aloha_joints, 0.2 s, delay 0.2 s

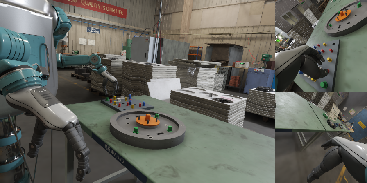R joints 19 11 -11 121 6 -96 15, 473 -206 137, 0 0 -100, 100 0 0, 96, tips 15 -12 123, 21 106 124, 4 106 125. L joints -46 19 55 125 57 -61 -13, 191 520 84, 0 0 -100, -96 -27 0, 27, tips 16 -26 124, 23 -68 125, 6 -68 125. Torso joints 352. Base. Camera 693 -434 342, -31 93 -21, 94 34 9
[-0.799, 0.333, 0.967, 2.186, 1.001, -1.059, -0.220, 0.28, 0.016, -0.026, 0.124, 0.023, -0.068, 0.125, 0.006, -0.068, 0.125, 0.337, 0.196, -0.199, 2.105, 0.100, -1.671, 0.270, 1.00, 0.015, -0.012, 0.123, 0.021, 0.106, 0.124, 0.004, 0.106, 0.125, 0.352, 0.000, 0.000, 0.000]

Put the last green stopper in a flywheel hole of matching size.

[-0.840, 0.323, 1.029, 2.000, 1.151, -0.975, -0.417, 0.28, 0.016, -0.026, 0.124, 0.023, -0.068, 0.125, 0.006, -0.068, 0.125, 0.338, 0.196, -0.199, 2.105, 0.100, -1.671, 0.270, 1.00, 0.015, -0.012, 0.123, 0.021, 0.106, 0.124, 0.004, 0.106, 0.125, 0.352, 0.000, 0.000, 0.000]
